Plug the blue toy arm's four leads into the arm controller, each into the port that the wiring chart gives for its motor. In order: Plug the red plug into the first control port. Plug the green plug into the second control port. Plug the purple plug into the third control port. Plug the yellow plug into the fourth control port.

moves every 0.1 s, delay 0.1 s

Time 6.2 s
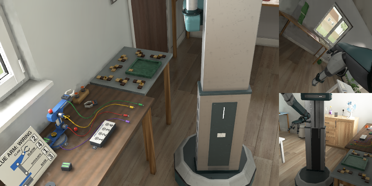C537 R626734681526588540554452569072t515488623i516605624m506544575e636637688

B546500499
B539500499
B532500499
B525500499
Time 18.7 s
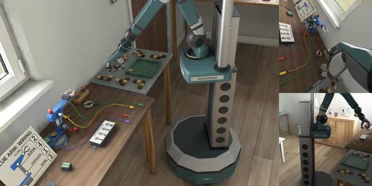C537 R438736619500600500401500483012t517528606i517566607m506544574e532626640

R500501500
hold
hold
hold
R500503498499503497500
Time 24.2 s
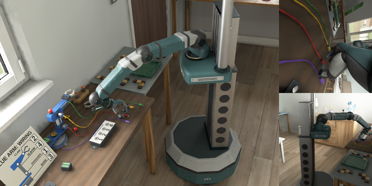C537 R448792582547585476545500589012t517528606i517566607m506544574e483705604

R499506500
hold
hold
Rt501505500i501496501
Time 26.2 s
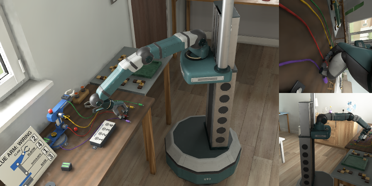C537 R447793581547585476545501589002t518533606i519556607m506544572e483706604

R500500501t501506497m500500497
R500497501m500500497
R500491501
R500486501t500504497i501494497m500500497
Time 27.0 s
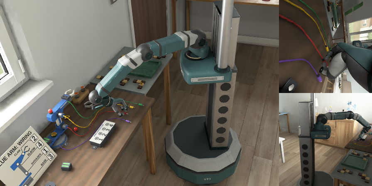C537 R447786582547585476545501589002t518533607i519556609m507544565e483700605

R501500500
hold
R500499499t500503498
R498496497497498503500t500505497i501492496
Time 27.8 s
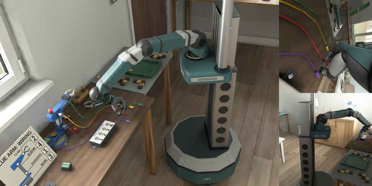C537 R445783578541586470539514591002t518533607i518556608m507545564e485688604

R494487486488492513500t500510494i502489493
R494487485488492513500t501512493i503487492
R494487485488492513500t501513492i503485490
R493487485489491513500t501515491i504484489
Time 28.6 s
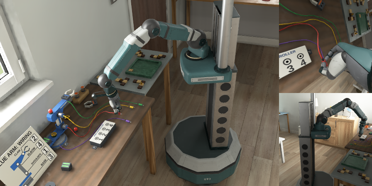C537 R438773564516583447501554584002t519533607i519556608m507545563e496664606

R494495486490491514500
R493496486491491514500t500515491i504484490
R493497486491492514500t500517489i504483488
R493498487491492515500t500516490i504484489
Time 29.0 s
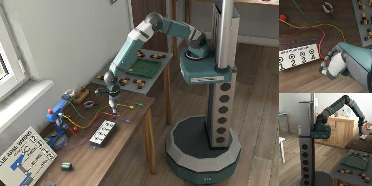C537 R435772558507578438479562575002t520533607i519556608m507545563e500658607

R494498487491492515500
R494499487492491515500t500517489i504483488
R494500487492491516500t500516490i504484489
R494502487492492516500
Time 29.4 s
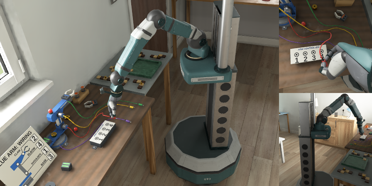C537 R432771552499571430455563564002t520533607i519556608m507545563e502656607

R494502487492493516500t500517489i504483488
R494502487493493516500
R493501487493492516500
R493501487493493517500
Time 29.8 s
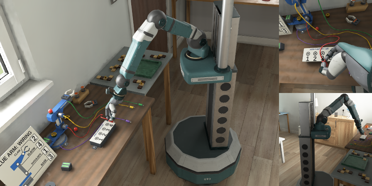C537 R429771547493564423437557553002t520533607i519556608m507545563e502657606

R493502487493493517500
R494503487494493517500
R493502487494494517500
R493502487494494517500
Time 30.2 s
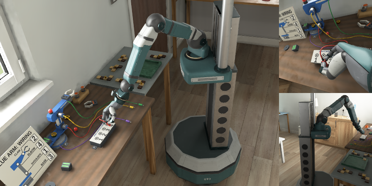C537 R426772541487554417420543541002t520533607i519556608m507545563e499662603

R492502486494494518500
R491503486494495518500
R490504487494496518500t500519489i504482488
R487505488495496518500
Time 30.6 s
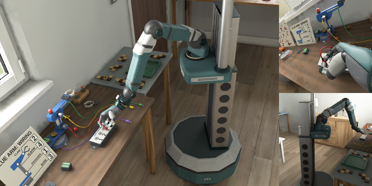C537 R422772535481544412408524532002t520533607i519556608m507545563e496671599

R484506489495497518500
R480509493496499515500
R477511496497500512500
R480509498497501508500
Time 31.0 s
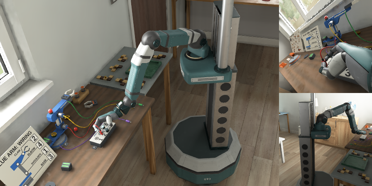C537 R415775531475534409404503528002t519533608i519555609m507545563e491684597

R487506500498501505500
R493503501t500518489i504483489
R497500501500500501500t500514492i503486492m500501499
Rt499510494i502490494
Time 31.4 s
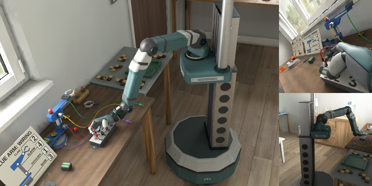C537 R410777530472531409404498529002t519533608i518555609m507545563e490689597

hold
Ri502489494
hold
hold
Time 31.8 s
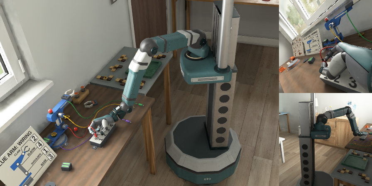C537 R410777530472531409404497529002t519533607i518556609m507546562e490689597

R499503502504499504500
R499505503507498506500
R499505502506499504500
R499503501
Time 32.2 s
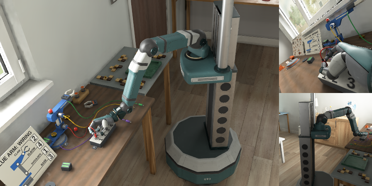C537 R409779531472535411404491527002t519533607i518556609m507546562e489690597

R500503500
R500504500
R501506500
R501507501t500512493i503488492m500499501
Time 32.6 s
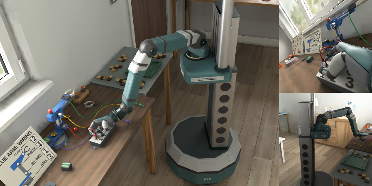C537 R409780531472536411404490527002t519533607i519555609m507546562e489692597

R500507500500500500500t500514492i503486491
R500506501t500515491i503484490
Rt500517490i504483489
R501504500t500519489i504482488
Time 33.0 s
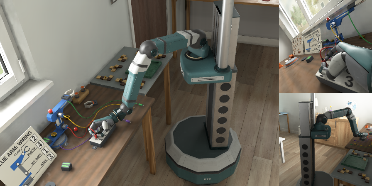C537 R409781531471535411404490527002t520533607i519555609m507545563e489692597

Rt500520488i504481487
hold
hold
R502505500
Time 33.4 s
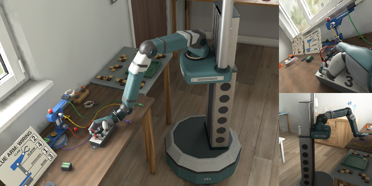C537 R409781531471535411404490527002t520533608i519555609m507545563e489692597

R503507501
R503509501
R502511500
R502512500
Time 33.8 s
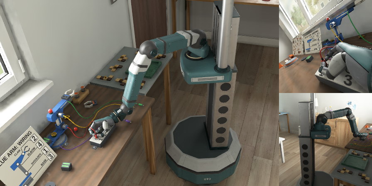C537 R409782531471535411404489527001t522533607i518555609m507545563e489693597

R503512500
R502511500
hold
hold
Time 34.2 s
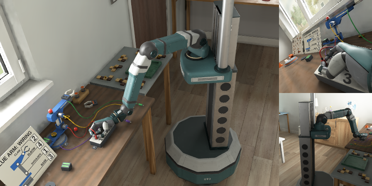C537 R409783531471535411404489527001t522534607i518555609m507545563e489694597

R502506500
R501503500
R501500500
R500498501
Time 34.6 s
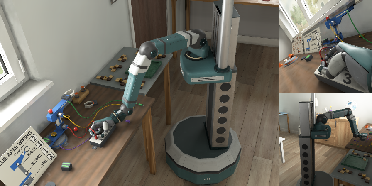C537 R409782531471536411404490527001t522534608i518555609m507545563e489694597

hold
R500498500t498518489i504482487
Rt498519488i504481487
Rt499520487i505481486
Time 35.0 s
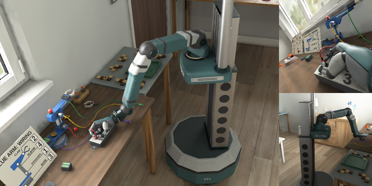C537 R409782531471536411404490527001t521533608i519555610m507545563e489693597

Rt499520488i504481486
R500500500t499514492i503487490m500500502
R500501501t497503496i500501496m500499507
Rt497495498i499510498m500499507
R500501501t497494499i499512499
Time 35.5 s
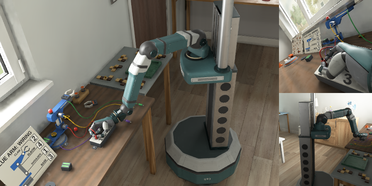C537 R409782531471535411404490527003t520533606i518558607m507544569e489694597

Rt497493500i499511500m500500502
Rt499497500i499506500m500500504
hold
R501500499t500501500
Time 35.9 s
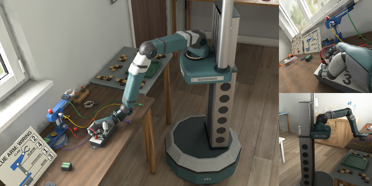C537 R409782532471536411404490527014t517526606i517569607m507543572e489694597

hold
R501500499i500499500
Ri500498500
hold
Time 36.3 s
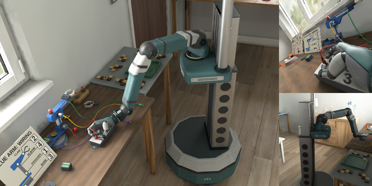C537 R410782531472536411404490527013t517527606i517568607m507544574e489694597

hold
hold
hold
R502496505
R504492511500501500500
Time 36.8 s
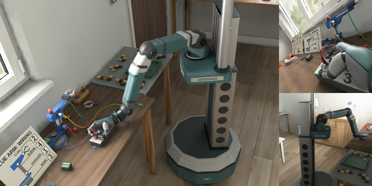C537 R410782532471536411404490527013t517527606i517567607m507544574e489693597

R507487516500502498500
R511486518501502495500
R517485516502502490500
R523485512503502484500
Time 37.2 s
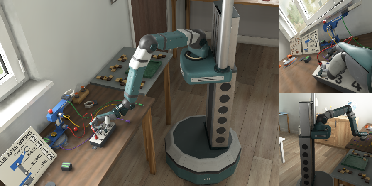C537 R414777539472539412404497529013t517527606i517567607m507544574e490682600

R524487510503502481500
R522491511504503481500
R518494513504504481500
R516495515504505481500
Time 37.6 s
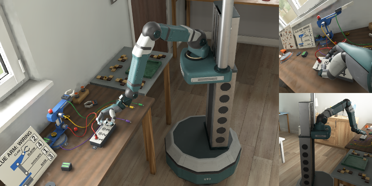C537 R424773544480549415408521534013t517527606i517567607m507544574e496666603

R515496516504506481500
R514497517505506482500
R514497518505506482500
R513497518505507482500
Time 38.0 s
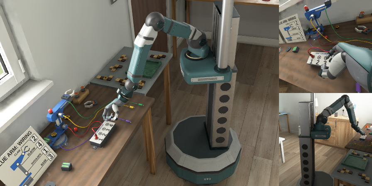C537 R430772551486558420420542543013t517527606i517567607m507544574e501657607

R513498518506507482500
R512498518506507483500
R512498518506508483500
R512498518506509483500
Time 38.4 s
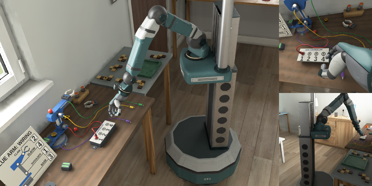C537 R436771559493566425438556555013t517527606i517567607m507544574e504651611

R512498518506509483500
R512498518507509484500
R512498518507509484500
R511498518507509484500
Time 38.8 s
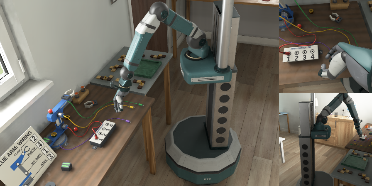C537 R442771567500573432461563567013t517527606i517567607m507544574e506648613

R511499518508509484500
R512500518508509485500
R512501518508510485500
R512501518508510485500
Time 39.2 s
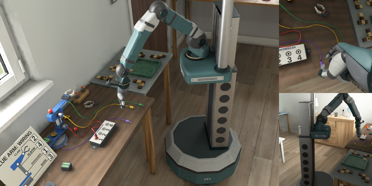C537 R447771575507579439485561578013t517527606i517567607m507544574e505648615

R512502518509510485500
R512504518509510485500
R512505518509510486500
R513507519509509486500
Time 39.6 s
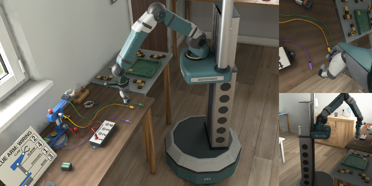C537 R453772583516584448509552585013t517527606i517567607m507544574e502651615

R514508519510509486500
R514510520510510486500
R514512520510510487500
R514513520510510487500
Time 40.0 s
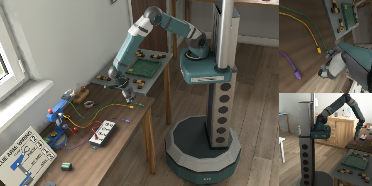C537 R459776592526586457530536588013t517527606i517567607m507544574e497656615

R514514520511509486500
R514514519511509486500
R514514519511509487500
R514513519511509488500
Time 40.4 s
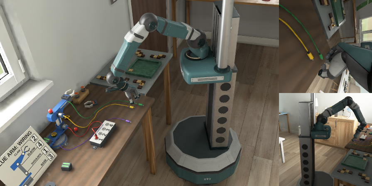C537 R466783601539586467549511586013t517527606i517567607m507544574e490665615

R511511515509507490500
R508508510506505493500
R504503505503502497500
hold
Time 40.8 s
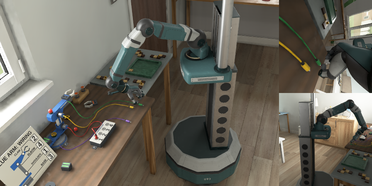C537 R469785605544585471555501584013t517527606i517567607m507544574e487671616

R500500500
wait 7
R499506499
R499513497
R500516497
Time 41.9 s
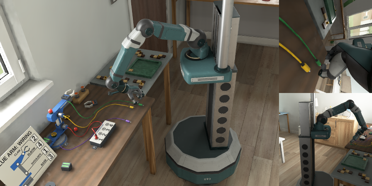C537 R469788605544585471554501584013t517527606i517567607m507544574e486673615

R500514499
R500512500500500500500
R500508500
R500505500
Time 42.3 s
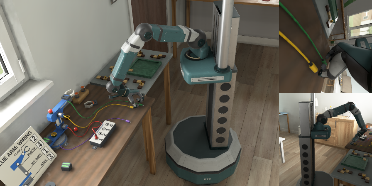C537 R469793604545585471554500584013t517527606i517567607m507544574e484677614

hold
hold
Rt500502499i500498499
Rt501505498i501495498m500500497
